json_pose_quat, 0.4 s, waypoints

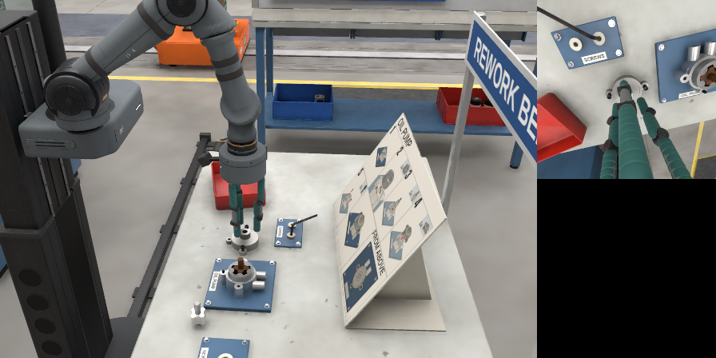R 450 -113 51, 0 0 -100, 50 -86 0, 40. Camera 599 -1120 794, -8 85 -52, 100 9 -1
{"arm": {"position": [0.450, -0.113, 0.051], "rotation": [0.000, -0.966, -0.260, 0.002], "gripper": 0.040}}

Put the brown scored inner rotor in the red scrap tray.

{"arm": {"position": [0.455, -0.172, 0.104], "rotation": [0.000, -0.966, -0.260, 0.003], "gripper": 0.028}}
